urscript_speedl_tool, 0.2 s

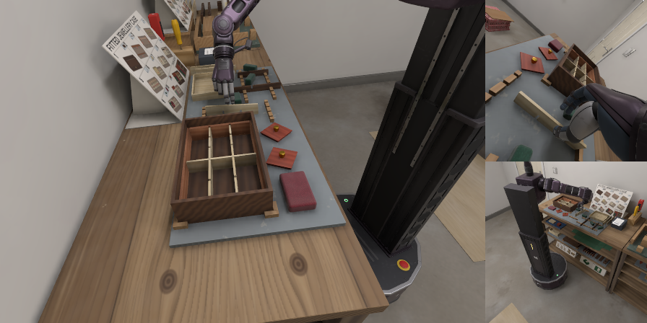R -67 384 717, -1 100 -4, -3 -4 -100, 29, tips 12 18 104, 20 59 105, 5 60 105, -8 33 56, -18 33 50. Base. Camera 1319, -5 68 73, 100 7 0

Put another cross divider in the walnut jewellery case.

speedl(in_tool([0.000, 0.000, 0.022, 0.00, 0.00, 0.00]), a=5)
rq_move(170)
set_thumb([0.000, 0.012, 0.000])
set_index([0.000, -0.016, 0.000])
set_middle([0.000, -0.013, 0.000])
set_ring([0.000, 0.000, 0.000])
set_little([0.000, 0.000, 0.000])
set_base([0.000, 0.000, 0.00])
